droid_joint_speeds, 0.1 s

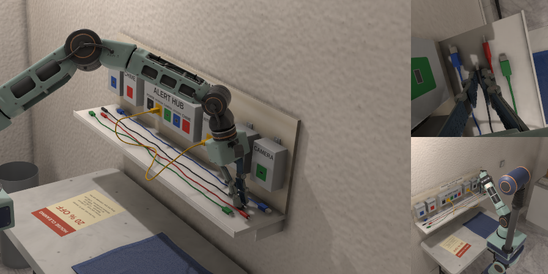R joints 9 52 -42 70 36 53 41, 612 -377 26, 21 -21 -95, -98 1 -22, 10. Torso joints 408. Base. Camera -378 -1409 835, 58 70 -41, 79 -61 7

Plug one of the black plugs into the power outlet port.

[-0.01, -0.28, 0.05, 0.20, -0.12, 0.04, -0.38, 1.00, 0.000, 0.000, 0.000, 0.00]
